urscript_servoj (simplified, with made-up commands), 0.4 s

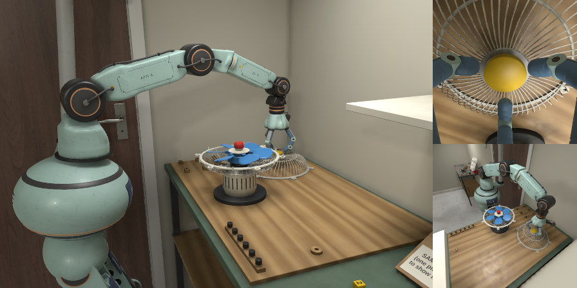R joints -8 64 46 -1 65 95, 672 92 87, 0 0 -100, 5 -100 0, 56, tips 0 -38 138, 30 18 138, -30 18 138. Torso joints 306. Base. Camera 18 -1115 494, 31 91 -27, 94 -33 -3
servoj([-0.1327, 1.1159, 0.7998, -0.0094, 1.1329, 1.6581])
rq_move(155)
set_thumb([0.000, -0.038, 0.138])
set_index([0.030, 0.018, 0.138])
set_middle([-0.030, 0.018, 0.138])
set_torso([0.306])
set_base([0.000, 0.000, 0.0000])

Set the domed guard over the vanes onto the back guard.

servoj([-0.1326, 1.1271, 0.7949, -0.0094, 1.1274, 1.6582])
rq_move(151)
set_thumb([0.000, -0.037, 0.139])
set_index([0.032, 0.019, 0.138])
set_middle([-0.031, 0.018, 0.138])
set_base([0.000, 0.000, 0.0001])
